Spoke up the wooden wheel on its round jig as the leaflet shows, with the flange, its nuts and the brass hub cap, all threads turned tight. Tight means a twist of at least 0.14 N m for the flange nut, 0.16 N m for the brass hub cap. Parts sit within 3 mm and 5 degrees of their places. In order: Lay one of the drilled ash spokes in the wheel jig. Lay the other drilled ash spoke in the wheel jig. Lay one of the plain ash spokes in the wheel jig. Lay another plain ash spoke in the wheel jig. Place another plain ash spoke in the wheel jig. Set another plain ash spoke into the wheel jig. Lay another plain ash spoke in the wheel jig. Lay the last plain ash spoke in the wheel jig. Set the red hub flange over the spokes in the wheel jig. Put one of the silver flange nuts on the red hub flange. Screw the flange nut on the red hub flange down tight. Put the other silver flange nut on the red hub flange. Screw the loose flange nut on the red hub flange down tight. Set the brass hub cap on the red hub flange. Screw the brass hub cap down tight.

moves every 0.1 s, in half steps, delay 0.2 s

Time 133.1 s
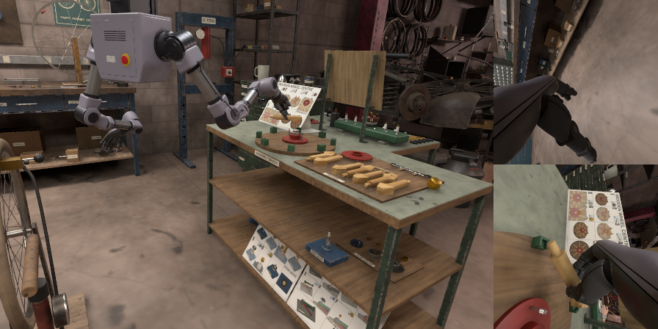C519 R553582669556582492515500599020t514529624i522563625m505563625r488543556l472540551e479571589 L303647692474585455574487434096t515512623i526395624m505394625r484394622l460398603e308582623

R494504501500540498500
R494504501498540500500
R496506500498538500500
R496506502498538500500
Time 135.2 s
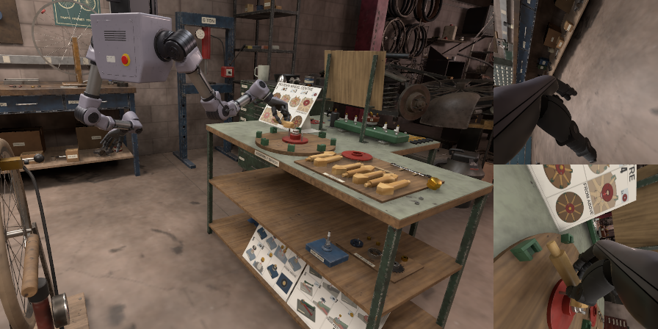C519 R550589668530582452585500553020t514528624i522563625m505563625r488543556l472540551e466569618 L303647692474585455574487434096t515512623i526395624m505394625r484394622l460398603e308582623

R504520500
R500522500
R498526500
R498532500
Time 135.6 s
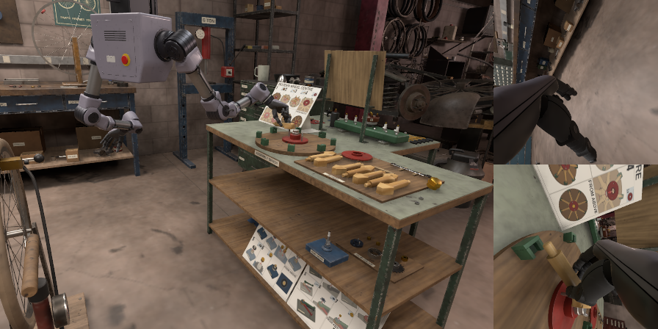C519 R551592667531581450584500554020t514528624i522563625m505563624r488543556l472540551e466569617 L303647692474585455574487434096t515512623i526395624m505394625r484394622l460398603e308582623

R500534498
R498540496t506533487i499485495m500484493
R497544494
R500532496t509534486i499490496
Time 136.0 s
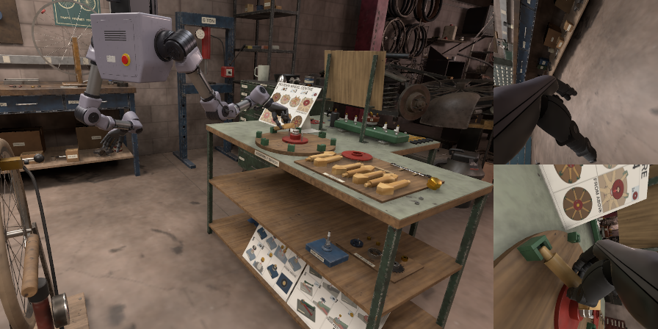C519 R551597668532581450585500553020t511527624i522561624m505561624r488543556l472540551e465570617 L304647692474585455574487434096t515512623i526395624m505394625r484394622l460398603e308582623

Rt503516493i499491497m500493499
Rt503517492i499492497
Rm500494498
Rt504521491i499491497m500493497
